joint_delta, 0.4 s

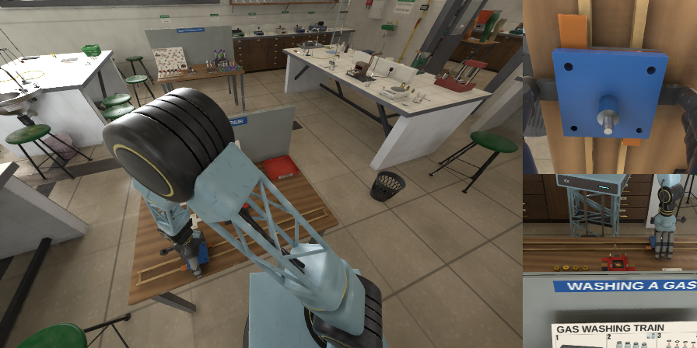R joints -64 38 -1 121 3 21 42, 308 485 810, 0 0 -100, 95 31 0, 136, tips 0 -82 177, 30 95 177, 0 77 178, -30 94 176. Torso joints 492. Camera 20 201 1644, 69 -2 -73, -3 -100 0

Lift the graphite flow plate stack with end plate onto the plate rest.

R501505501499500495499485t500533504i500500500m500447499r500500500
